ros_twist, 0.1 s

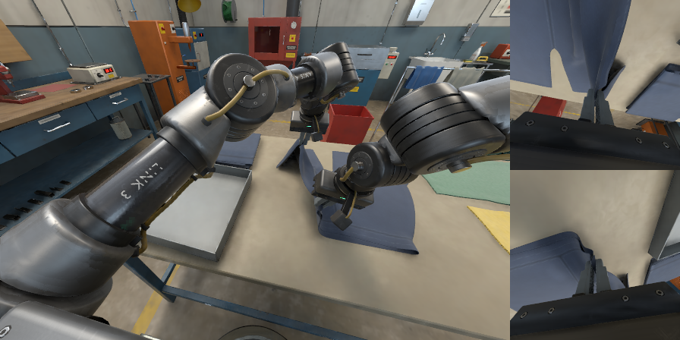R 454 -94 937, 35 19 -92, 1 98 21, 6. L 699 -42 978, 40 0 -91, 0 100 0, 5. Base. Head 12 40. Camera 133 17 1294, 75 16 -64, 21 -98 0

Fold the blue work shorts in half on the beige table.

right_twist: {linear: {x: 0.000, y: -0.001, z: 0.000}, angular: {x: 0.08, y: 0.02, z: 0.09}}
right_gripper: {position: 0.006}
left_twist: {linear: {x: 0.006, y: 0.016, z: -0.001}, angular: {x: 0.00, y: 0.00, z: 0.00}}
left_gripper: {position: 0.006}
cmd_vel: {linear: {x: 0.000, y: 0.000}, angular: {z: -0.03}}
head: {pan: 0.00, tilt: 0.00}
